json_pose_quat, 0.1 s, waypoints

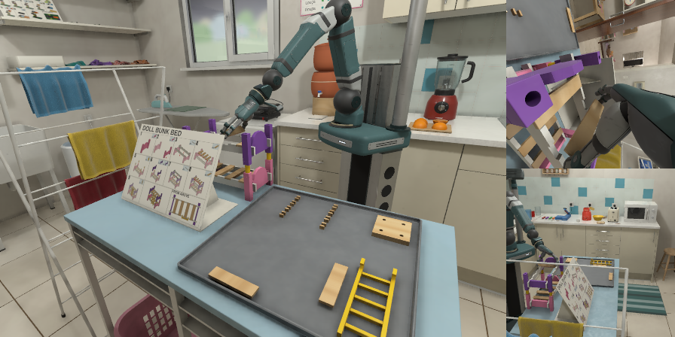R 577 2 229, 37 -45 -81, 77 64 0, 96, tips 15 -18 119, 24 125 113, 4 114 121. Base. Camera 850 930 462, -32 -87 -37, -93 36 -4
{"arm": {"position": [0.577, 0.002, 0.229], "rotation": [0.278, 0.405, 0.861, -0.129], "gripper": 0.096, "thumb": [0.015, -0.018, 0.119], "index": [0.024, 0.125, 0.113], "middle": [0.004, 0.114, 0.121]}, "base": [0.000, 0.000, 0.000]}

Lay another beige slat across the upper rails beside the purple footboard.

{"arm": {"position": [0.577, 0.001, 0.221], "rotation": [0.277, 0.406, 0.862, -0.125], "thumb": [0.015, -0.011, 0.122], "index": [0.024, 0.124, 0.113], "middle": [0.004, 0.107, 0.123]}, "base": [0.000, 0.000, -0.001]}
